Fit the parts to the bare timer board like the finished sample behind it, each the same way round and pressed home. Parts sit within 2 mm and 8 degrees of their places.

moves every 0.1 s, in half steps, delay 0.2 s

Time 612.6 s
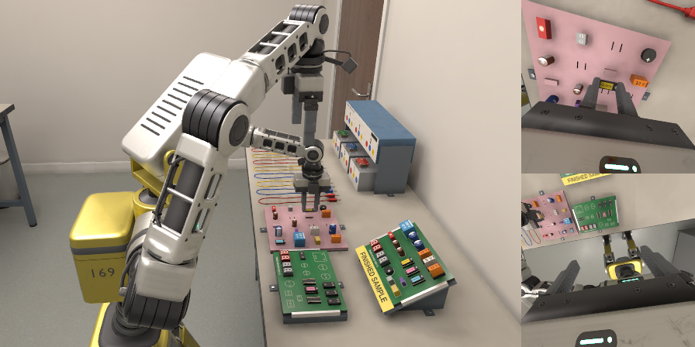C527 R525582462500600500512500401110e486556408 L545688556500600500600500507029e474622565

L490498383
L488502382
L487500383
L487500383e549492474
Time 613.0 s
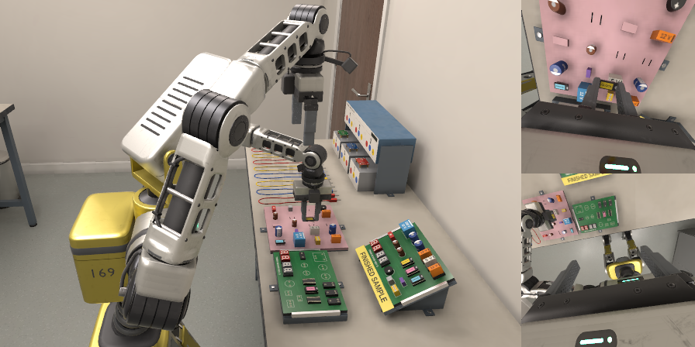C527 R525582462500600500512500401110e486556408 L543685534500600501600500507029e478620564

L487500383e554488467
Re500500500 L488500382
L488500382
L488500385
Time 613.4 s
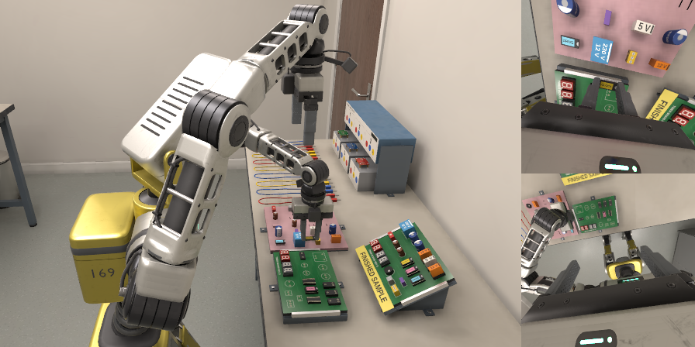C527 R525582462500600500512500401110e486557408 L540685508500600501600500507029e489619558

L487504392
L490508413
L494514437
L497518463
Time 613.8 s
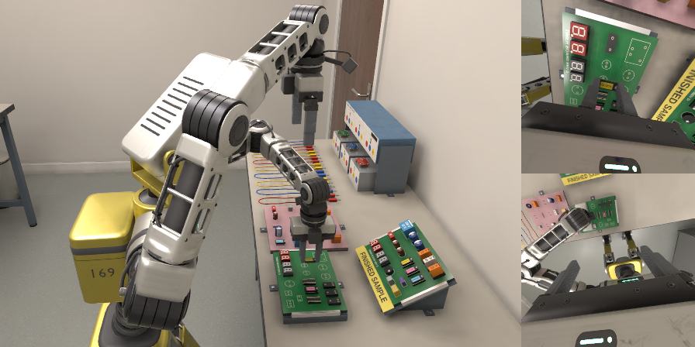C527 R525582462500600500512500401110e486556408 L537686484500600501600500507029e503619546

L499518483
L500514497
L500510500
hold
